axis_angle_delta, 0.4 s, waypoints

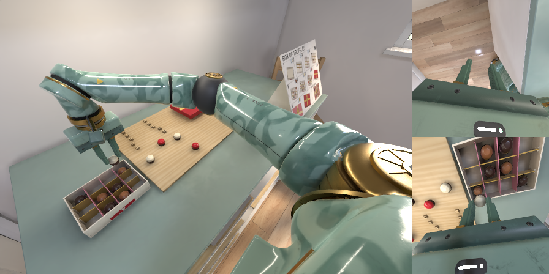R 599 -95 890, 1 0 -100, -8 100 0, 25. L 550 311 888, 0 -1 -100, -45 -89 1, 38. Base. Head -46 42. Camera 188 -60 1239, 51 -54 -66, -72 -69 0

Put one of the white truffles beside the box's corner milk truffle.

right position: -0.9 3.5 -1.9; rotation: 0.98 -0.12 0.15 0.3; gripper: 2.2
left position: 0.0 0.0 0.0
base: 0.0 0.0 0.0
head: 0.1 0.0
